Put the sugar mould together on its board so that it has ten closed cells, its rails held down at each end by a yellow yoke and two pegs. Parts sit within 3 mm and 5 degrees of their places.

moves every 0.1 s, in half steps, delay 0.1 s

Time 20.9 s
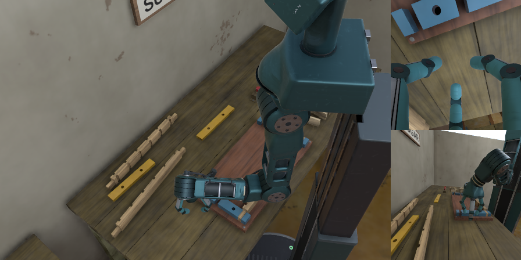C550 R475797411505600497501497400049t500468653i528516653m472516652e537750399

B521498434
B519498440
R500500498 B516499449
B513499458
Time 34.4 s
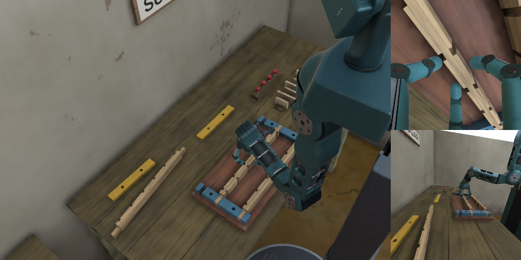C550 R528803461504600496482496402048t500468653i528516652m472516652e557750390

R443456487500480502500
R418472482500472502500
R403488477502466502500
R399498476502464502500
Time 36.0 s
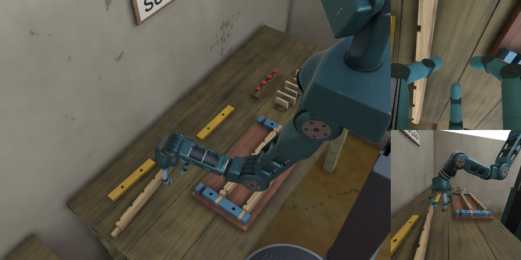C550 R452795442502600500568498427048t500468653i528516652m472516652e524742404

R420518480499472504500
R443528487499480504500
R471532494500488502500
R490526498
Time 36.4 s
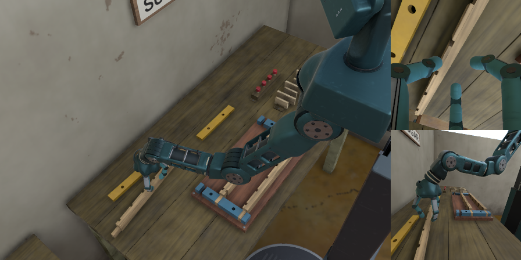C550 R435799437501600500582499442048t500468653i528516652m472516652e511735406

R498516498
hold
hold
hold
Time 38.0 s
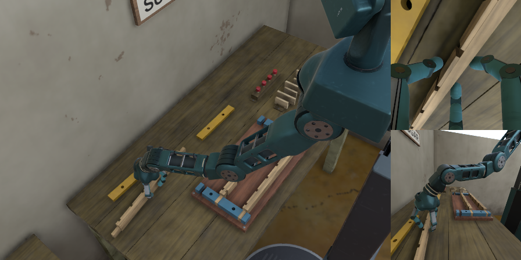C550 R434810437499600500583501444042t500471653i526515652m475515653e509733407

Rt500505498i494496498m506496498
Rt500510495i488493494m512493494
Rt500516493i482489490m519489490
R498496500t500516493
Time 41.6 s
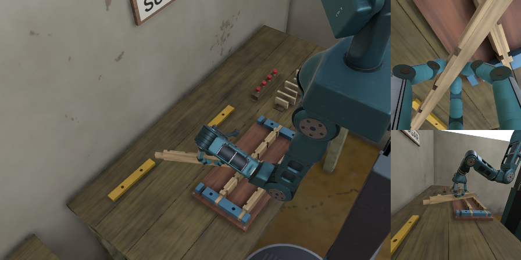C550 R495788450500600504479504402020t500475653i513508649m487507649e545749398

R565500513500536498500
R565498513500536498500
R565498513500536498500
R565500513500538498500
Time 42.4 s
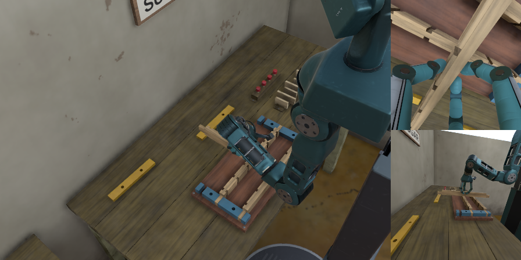C550 R523788455503600503431505428020t500475653i513508649m487507649e553750395

R565502513500536498500
R563504512500536498500
R561508512500534498500
R553512510500530498500
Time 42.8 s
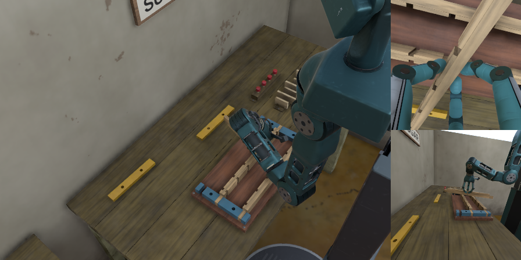C550 R537789458504600502414505449020t500475653i513508649m487507649e554750394

R543516508500524498500
R527516505500516498500
R514514503500508498500
R504508501
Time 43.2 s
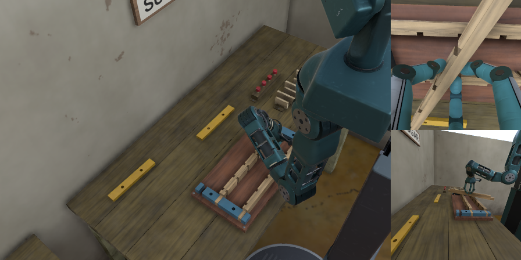C550 R545793460505600501407505463020t500475653i513508649m487507649e555750395

hold
hold
hold
R500506500500502500500
R500512500
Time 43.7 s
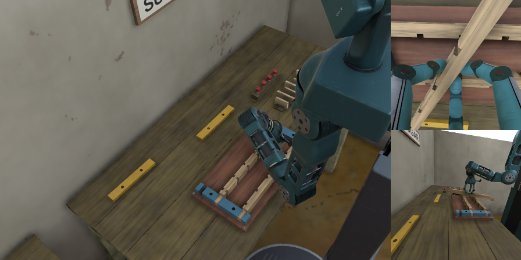C550 R545793460506600502407506463020t500475653i513508649m487507649e555750395

R500508500500502500500
R500502500
hold
hold
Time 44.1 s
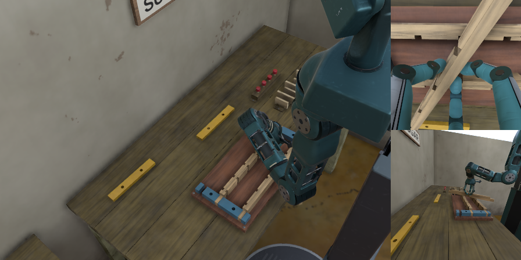C550 R545795460506600501407506465020t500475653i513508649m487507649e555750395

Rt500509497i494497497m506497497
R502498500t500501500i499500500m501500500
Rt500499500i501501500m499501500
R502496500t500499499i502501500m498501500
R502486500t500499499i502501500m498501500
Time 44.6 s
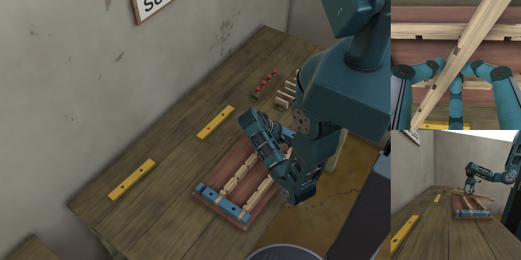C550 R546795460506600501407506465023t500473653i514508650m486508650e555750395

R502474500500498502500t500498499i503502500m497501500
R502462500500490502500t500494499i510506501m490506501
R502458500500480500500t500495500i511506502m489506502
R504468501500472500500t500498500
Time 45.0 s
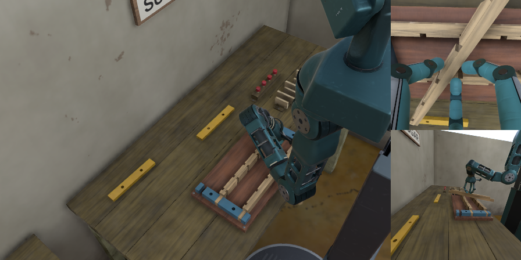C550 R546790460505600501408505462031t500470652i518510650m482510650e555750395

R504482501500466502500i504503502
R504492501498464502500t500501500i502501501m498501501
R504496501500464502500
R504498503500464502500
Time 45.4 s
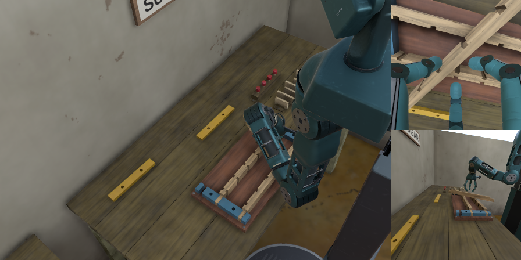C550 R547785460504600502419504441046t500468652i526515652m474515652e556750392

R504500501500464502500
R504500501500464502500
R506500501500464502500
R504502503498464502500
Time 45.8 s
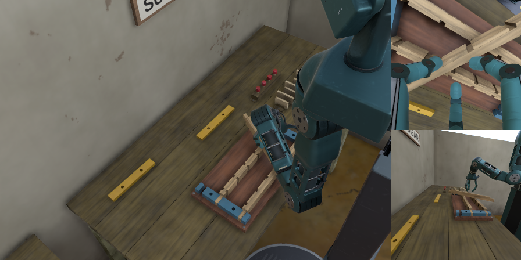C550 R547785461502600502438503422046t500468652i527515652m473515652e558750388

R504502501498464502500
R504502501500466502500
R504502503500470500500
R504504501500476500500
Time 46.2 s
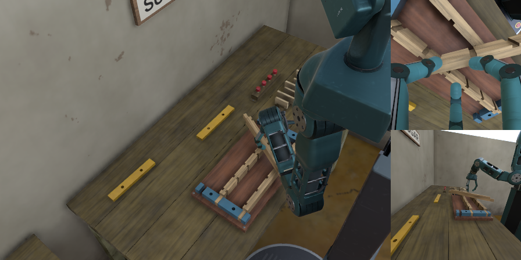C550 R548785461500600501461501408046t500468652i527515652m473515652e558749384

R502504500500482500500
R502504500500488500500
R500502500500490502500
R502504500500490502500
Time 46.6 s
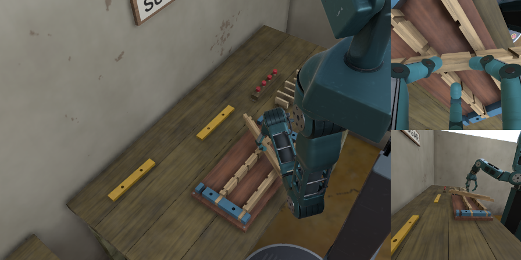C550 R549786461500600501474501403046t500468652i527515652m473515652e558749383

R502504500500490500500
R500506500498490500500
R500508500498492500500
R500506502500496500500
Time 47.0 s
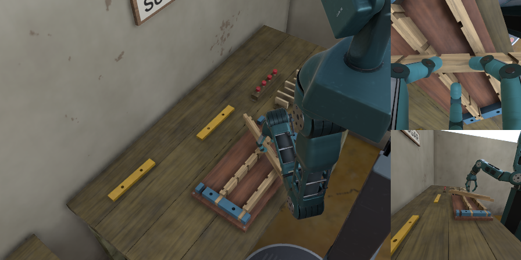C550 R549787461500600500482500402046t500468652i527515652m473515652e558749382

R500502500
hold
hold
R500508500
R500516500
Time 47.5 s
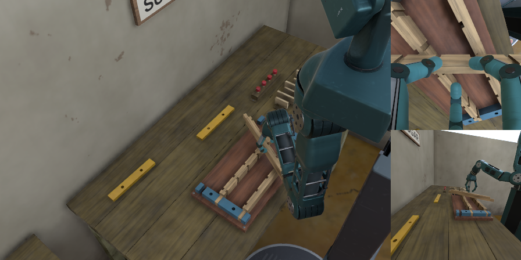C550 R549788461500600500484500401046t500468652i527515652m473515652e558749382

R502524500
R502530502
R500526502
R500518500
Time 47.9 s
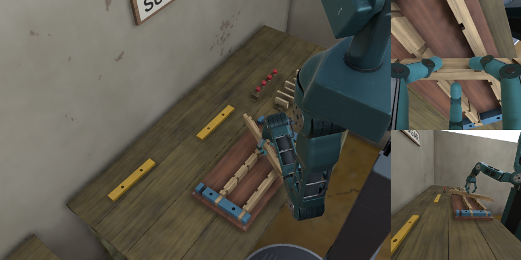C550 R549793462500600500483500401046t500468652i527515652m473515652e558749381

hold
hold
R500500500
hold
Rt500502500i498499500m502499500
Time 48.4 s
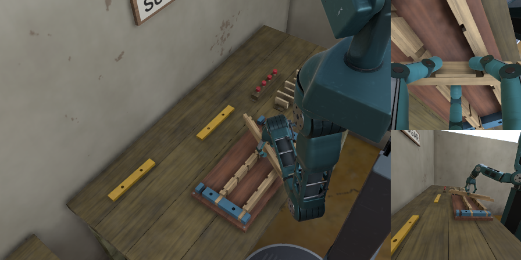C550 R549795462500600500483500401046t500468652i527515652m473515652e558749380

Rt500508500i493496500m507496500
Rt500507500i496497500m504497500
Rt500504499i494497498m506496498
Rt500501500i499499500m501499500
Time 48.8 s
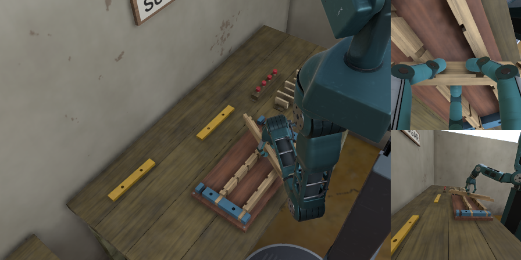C550 R549795462500600500483500401034t500475652i522513652m478513652e558749380

Rt500504500i497498500m504498500
Rt500503501i498499501m499501501
Rt500504500i497498500
Rt500503498i495497498m506496497
Rt500508496i489493494m514492494
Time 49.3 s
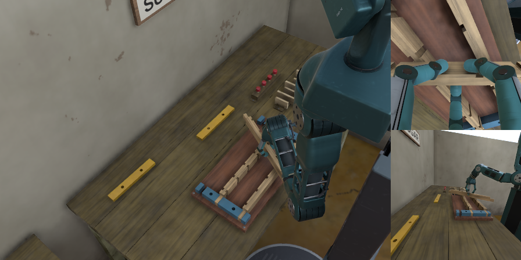C550 R549795462500600500483500401030t500478653i519511652m478513653e558749380

R500498500t500509496i488493494m515491493
R500492500
R500484500t500507497m515491493
R500472500
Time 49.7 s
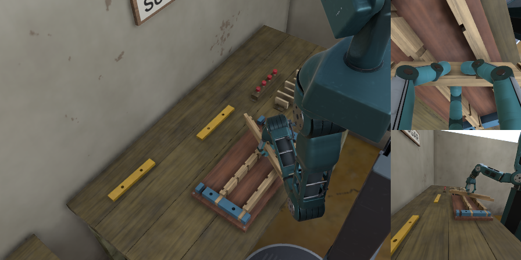C550 R549794462500600500483500401023t500482651i515509650m479512652e558749380

R500466500
R500470500t500507497i490495495m516491492
R500480500t500508496i489493494m518489491
R500490500t500509496i487492493m520488490
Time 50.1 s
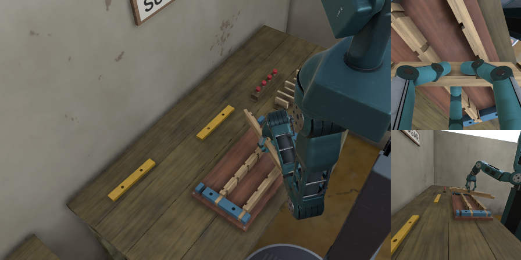C550 R549788461500600500483500401022t500483650i514508650m479512652e558749382

Rt500510495i486492492m521488489
hold
Rt500508496i489493493m521488489
R498498500t500506497i490494494m520489490
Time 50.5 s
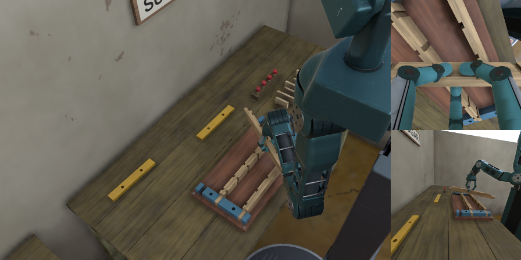C550 R549787462500600500483500401020t500485649i513507650m479512653e558749382

R493498503500504500500
R487498504500510500500
R478498506500522502500m519489491
R470496508500530502500i491495495
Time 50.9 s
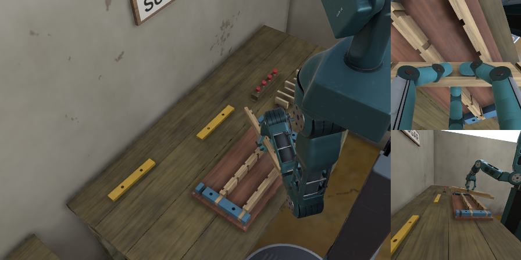C550 R547787462500600500478500402020t500485649i513507650m479512653e558749383

R463498511500534502500
R459498510500536502500t500505498
R459498510499536504500
R461498511499536504500
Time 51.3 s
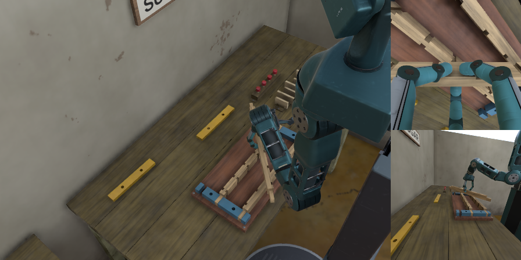C550 R539787464498600500454499411021t500485650i513507650m479512653e557750390

R461498511500536502500i492495495m518490491
R462498509500536502500
R462498509499536504500t500504498i493496496m517490492
R461500511499536504500
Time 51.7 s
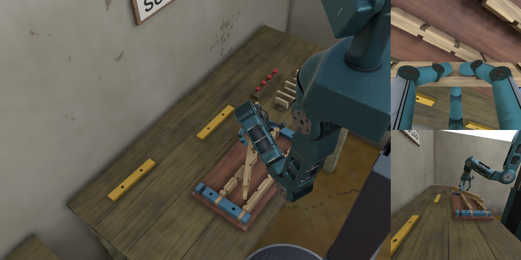C550 R531787466496600501432498427021t500484650i513507650m479512653e553749397

R461502511500536502500
R462504509500536502500
R462508509499534504500
R464516509499532504500
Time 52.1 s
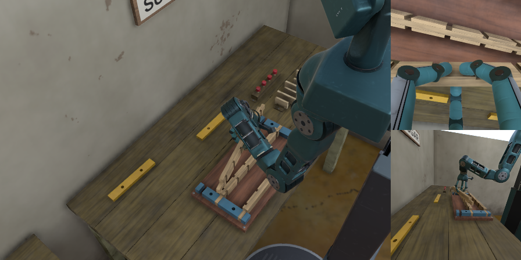C550 R523788468494600502415496447021t500484650i513507650m479512653e547748405

R472528507500524502500
R483534505502516500500
R491530502
R498520500500502502500
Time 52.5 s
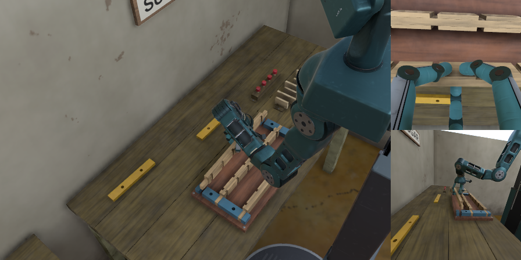C550 R517794470494600503408496462021t500484650i513507650m479512653e543747409

R500510498
hold
hold
hold
R502504500502502500500
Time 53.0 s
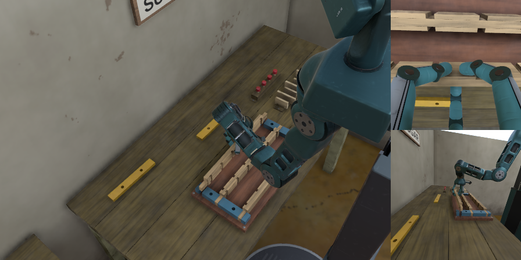C550 R517796470493600503408495462021t500484650i513507650m479512653e544747409

R504510501504504501500
R504512499
R500508500
R500506500
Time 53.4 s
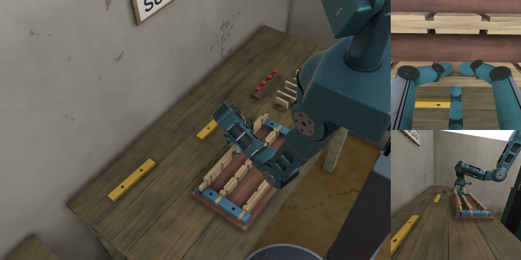C550 R518798470493600504407495464021t500484650i513507650m479512653e544747408

R498506500
hold
R496502497
R498502498
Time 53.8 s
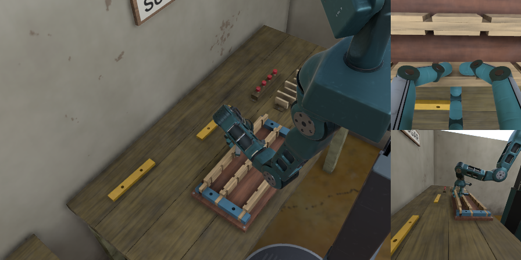C550 R517800470493600504407495464021t500484650i513507650m479512653e544747408

R500504498
R502504500
R502504500
R500502502
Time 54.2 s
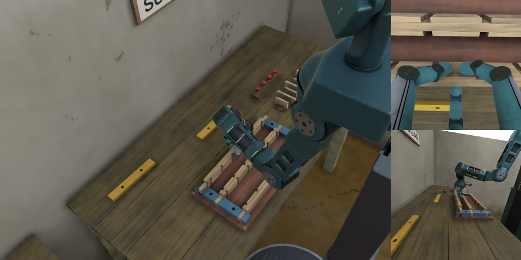C550 R517801469493600504407495464021t500484650i513507650m479512653e544747408

hold
hold
hold
R500508498
R500516498
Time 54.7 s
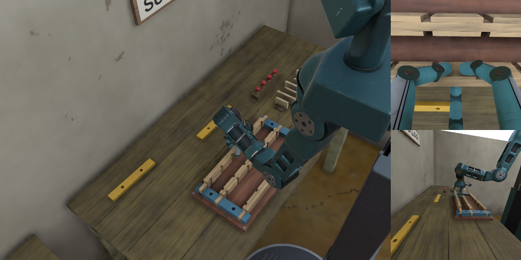C550 R517801470493600504407495464021t500484650i513507650m479512653e544747408

R500518500
R500512500
hold
R500500500
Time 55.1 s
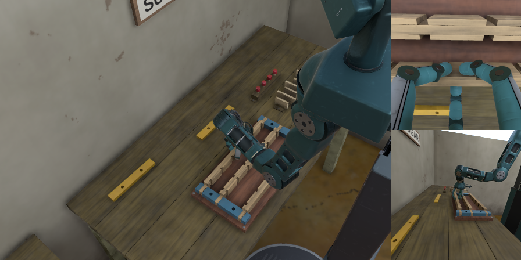C550 R517805470493600504407495464021t500484650i513507650m479512653e544747408

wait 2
R500500500t500503499i494497497m515491493
R500498500t500495501i502501500m507496496
Rt500487502i511507502m497502499
Rt500485503i514508503m494503500
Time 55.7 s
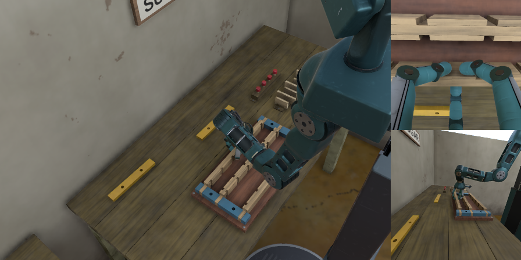C550 R517805470493600505407495464024t500482650i514508650m478513653e544747408

Rt500487502i514508503m493504500
Rt500494501i507504501
Rt500498500m498501500
Rt500501500
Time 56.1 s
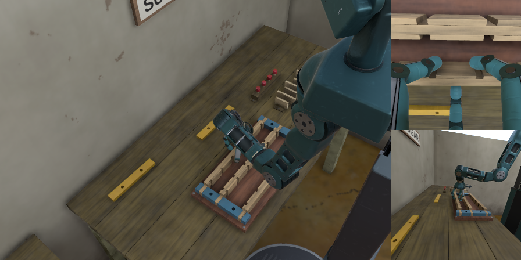C550 R517804470493600505407495464048t500468653i528516652m472516652e544747408

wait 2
R500494500
R500488500
R500480500
R500470500
R500468500
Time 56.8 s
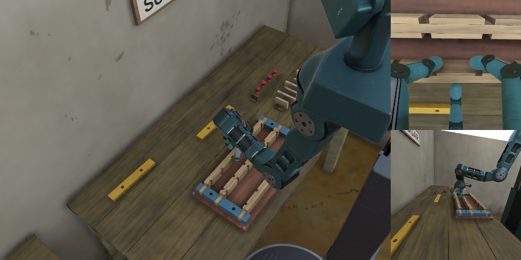C550 R517802470493600504407495464048t500468653i528516652m472516652e544747408

R500478500
R500488500
hold
hold
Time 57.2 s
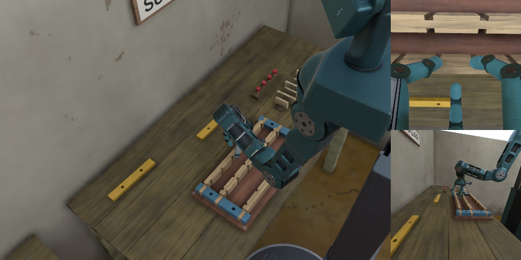C550 R517797470493600505407495464048t500468653i528516652m472516652e544747408

hold
B502500504
B506500514
B513500530
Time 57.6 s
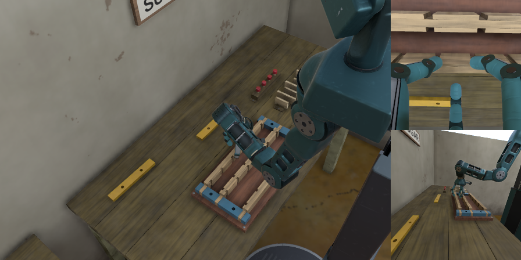C550 R517797469493600505407495463048t500468653i528516652m472516652e544747408

B520501546
R494502501 B526501559
B529502566
B531502571
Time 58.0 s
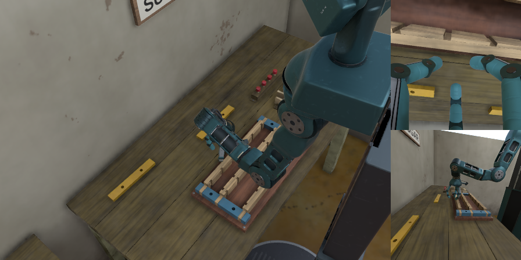C550 R497797466492600503413495450048t500468653i528516652m472516652e534747409

B531502572
R500498498 B530502568
B527502561
B523501551
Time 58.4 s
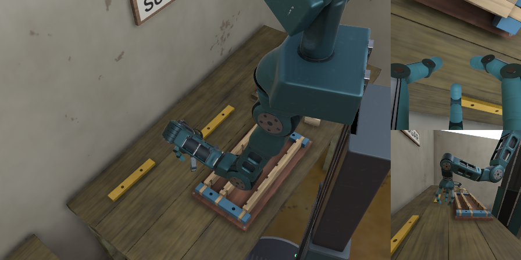C550 R469797455492600502426495433048t500468653i528516652m472516652e518747408

B517501538
B511501523
R506498501
hold
